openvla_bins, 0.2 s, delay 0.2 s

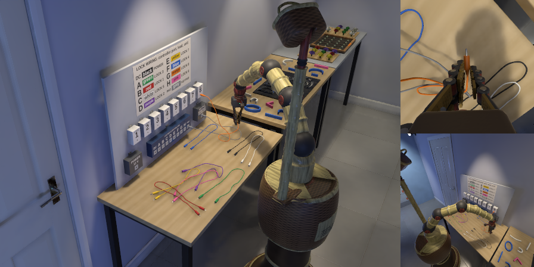R 242 -82 2671, -2 82 58, 98 -10 18, 10. Base. Camera 1453, 1 -84 -54

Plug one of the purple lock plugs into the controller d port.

132 147 148 128 137 134 0 128 128 128
